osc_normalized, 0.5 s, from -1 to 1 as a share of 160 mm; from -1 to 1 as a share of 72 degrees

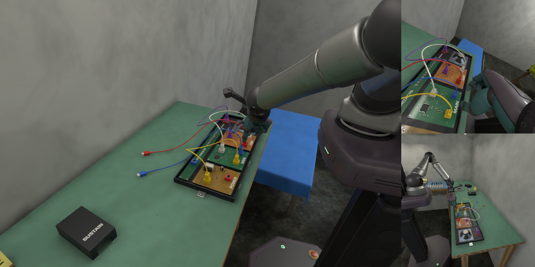R 360 -81 120, 18 -8 -98, -30 -95 2, 16, tips 15 25 125, 15 69 125, 6 43 74, -10 41 66, -21 39 59. Base. Camera 362 635 557, 19 -82 -53, -97 -25 4

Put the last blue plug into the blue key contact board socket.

[0.052, 0.187, 0.432, 0.000, 0.000, 0.000, 0.67, 0.000, 0.000, 0.000, 0.000, 0.000, 0.000, 0.000, 0.000, 0.000, 0.000, 0.000, 0.000, 0.000, 0.000, 0.000, 0.000, 0.000, 0.000]
